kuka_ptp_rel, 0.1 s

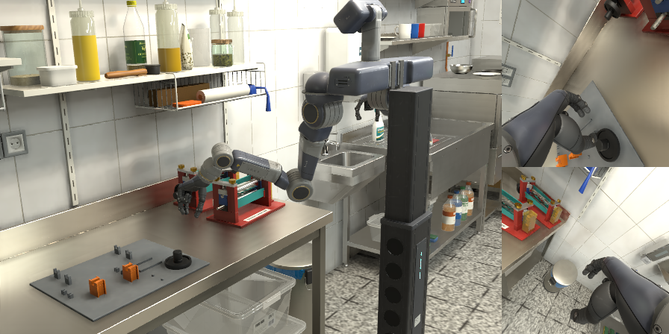R joints 99 52 -31 115 73 -115 -14, 282 -462 361, 0 0 -100, 100 1 0, 70, tips 15 4 124, 24 89 126, 6 89 125, -10 41 65, -22 39 59. L joints -10 27 61 102 -2 -80 -62, 446 455 161, -1 30 -95, -100 0 1, 40, tips 16 -19 124, 24 -75 126, 7 -74 125, -10 -40 66, -21 -39 60. Torso joints 786. Base. Camera -821 1602 768, 63 -73 -26, -76 -65 -3

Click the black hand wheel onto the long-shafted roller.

R: GRIP(70.3)
L: PTP_REL {A1 3.89, A2 0.55, A3 -0.25, A4 -3.45, A5 1.37, A6 1.87, A7 -3.76}
L: GRIP(40.9)
